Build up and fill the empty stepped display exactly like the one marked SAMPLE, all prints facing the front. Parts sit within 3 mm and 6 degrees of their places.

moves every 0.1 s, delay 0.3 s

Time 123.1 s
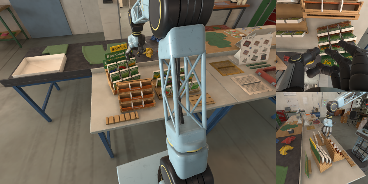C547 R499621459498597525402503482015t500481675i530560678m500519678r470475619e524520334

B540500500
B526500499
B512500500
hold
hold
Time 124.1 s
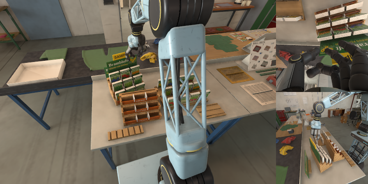C547 R499621459498597525402503482015t500481675i530560678m500519678r470475619e524520334

R535510482498517503500r500530518
R542520478497519503500r500517506
R544523477497519503500r500510503
R544526477498519503500i500499500
R545525477498520503500
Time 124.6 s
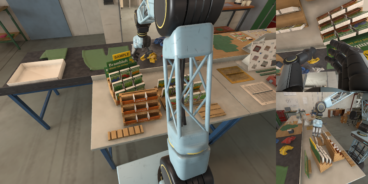C547 R512623452500597523400499505040t500468676i530532678m500530678r470525677e527516329

R544524477497520503500
R544525478497520503500
R544526478497520503500
R544525477497520503500
R543525477497520503500
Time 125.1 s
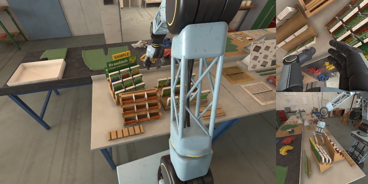C547 R535636440502598519408494539040t500467676i530531678m500531678r470531678e532514325

R543525478498520503500
R544525478498520503500
R544525478497520503500
R544525477497520503500
R544525477498520503500
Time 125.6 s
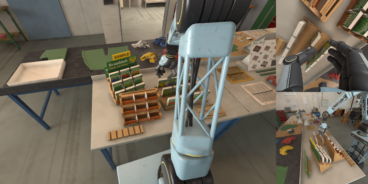C547 R557649429502599515428491569040t500467676i530531678m500531678r470531678e537514326

R544525477498519503500
R545526477498518503500e513507514
R543527479498518503500
R538526480498517503500
R527522486498513502500
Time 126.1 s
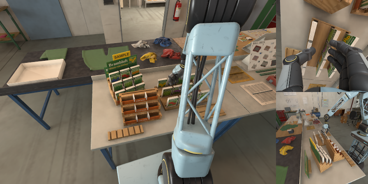C547 R577661418500599510454491588040t500467676i530531678m500531678r470531678e543516330

R515516493499509501500
R504509498
hold
R500500500500500500500
hold
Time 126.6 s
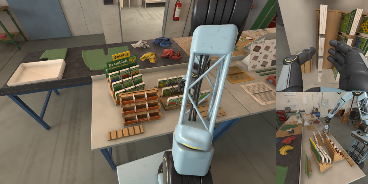C547 R592673411498600508477492597040t500467676i530531678m500531678r470531678e550521338

R500501500t500501500i500498500m500498500r500499500
R500506500t500504500i500495500m500495500r500496500
R501512501i500495500m500495500
R501516501t500504500i500495500m500495500r500496500
R501516501500500499500t500504500i500495500m500495500r500496500
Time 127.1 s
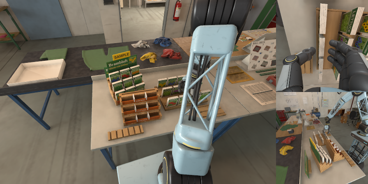C547 R592674411498600508477492597038t500468675i530529678m500529678r470530678e550521339

R501516500t500504500i500495500m500495500r500496500
R501515500t500504500i500495500m500495500r500496500
R501510500t500504500i500495500m500495500r500496500
Rt500504500i500495500m500495500r500496500
Rt500504501i500495500m500495500r500496501
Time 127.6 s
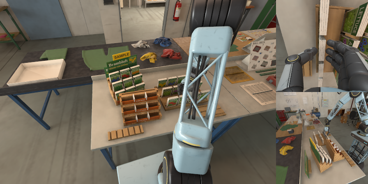C547 R592682411499600508477492597024t500474675i530522678m500521678r470524678e552525344

Rt500504501i500494500m500495500r500496501
Rt500499500i500494500m500500499r500495500
Ri500499499m500500499r500494499
R500499500t500504499i500498499m500497499r500498499
R500496500t500509497i500497498m500495499r500499499
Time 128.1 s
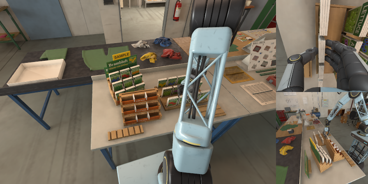C547 R592683411499600508477492597017t500477677i530516679m500517679r470518679e552525344

R500486500t500513496i500495498m500494499r500498499
R500473500t500513496i500494498m500494498r500495498
R500458500
R500449500t500511496m500493498
R500444500
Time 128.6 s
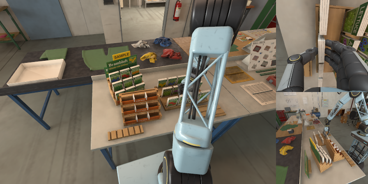C547 R592677411499600508477492597015t500478676i530515678m500516678r470518678e550523341

R498443499
R491446495
R481451490
R467468483499501500500
R456485478
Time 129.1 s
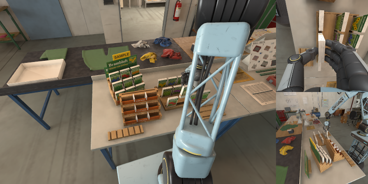C547 R591650410499600508477491597015t500478676i530515678m500516678r470517678e546513323

R450501475499501500500
R450507474
R450510473499501501500
R450510473
R450511474500501501500
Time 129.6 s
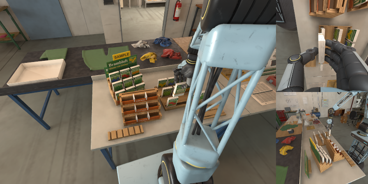C547 R570643400499600508478492597015t500478676i530515678m500516678r470517678e541506305

R450511474
R452514474500501500500
R454518475499501500500
R463524480499501501500
R474528486
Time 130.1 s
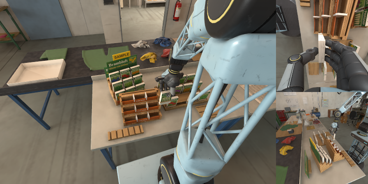C547 R544649386499600508480492598015t500478676i530515678m500516678r470517678e538504294

R486529493m500492497
R494525497
R498516499
hold
hold
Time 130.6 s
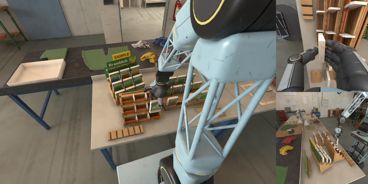C547 R532662380499600507481493598015t500478676i530515678m500516678r470517678e534505300

hold
hold
hold
R502502501500501500500
R504504503500502499500
R503507503500502499500
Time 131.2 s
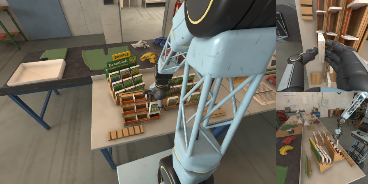C547 R531664380498600507481492598015t500478676i530515678m500516678r470517678e534506301

R501510501
R499514500
R498516500
R498519501e491507518
R499522500
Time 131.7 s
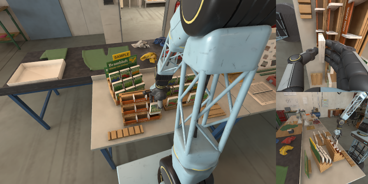C547 R532668381499600507483493598015t500478676i530515678m500516678r470517678e532507306

R500522500
R501519499
R501514499
R500508500
hold
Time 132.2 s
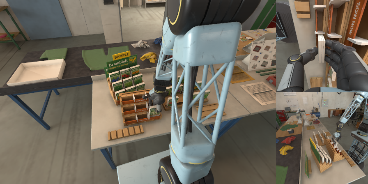C547 R532678381499600507483493598015t500478676i530515678m500516678r470517678e529510316

R500501499
hold
Rt500510497m500491497
Rt500508498i500496499m500493497r500497499
Rt500503499i500499499m500498499r500499499
